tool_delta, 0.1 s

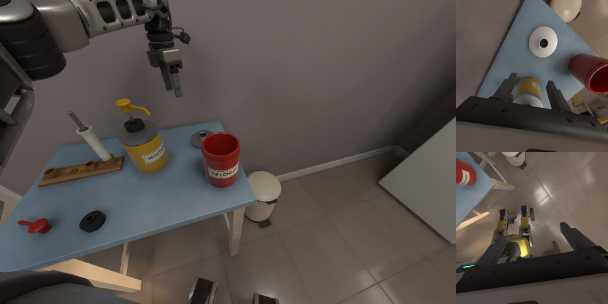R 254 69 59, 0 100 0, 99 0 -14, 110. L -184 205 514, 0 100 -1, 64 0 -77, 62. Base. Camera 444, 0 70 72, 100 0 0

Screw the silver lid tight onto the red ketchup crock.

R500500500 L529512542501501502500 B500500500
